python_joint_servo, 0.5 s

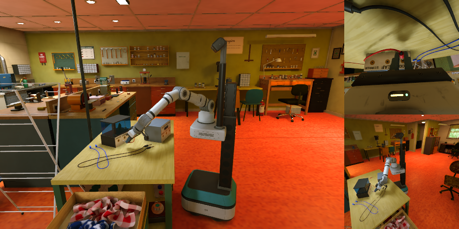R joints -66 63 55 -48 59 97, 495 641 57, 66 -8 -74, 11 99 -1, 12. Torso joints 490. Base. Camera -207 1676 569, 33 -91 -26, -94 -34 -1
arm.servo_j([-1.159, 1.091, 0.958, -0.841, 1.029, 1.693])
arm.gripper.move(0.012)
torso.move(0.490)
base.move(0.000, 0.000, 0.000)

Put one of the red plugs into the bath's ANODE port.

arm.servo_j([-1.147, 1.124, 0.927, -0.852, 1.022, 1.702])
arm.gripper.move(0.000)
base.move(0.000, 0.000, 0.001)
